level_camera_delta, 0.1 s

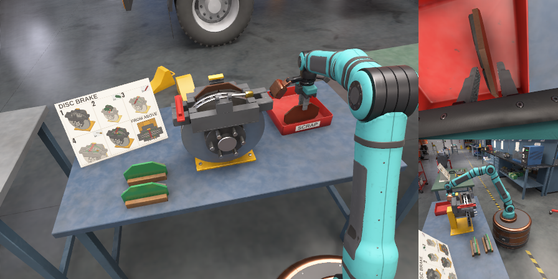R 370 764 1043, 0 100 0, 22 0 -98, 30. Base. Camera 861, -6 67 74, 100 10 0

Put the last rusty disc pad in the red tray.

R498473499500500500500 B500500500
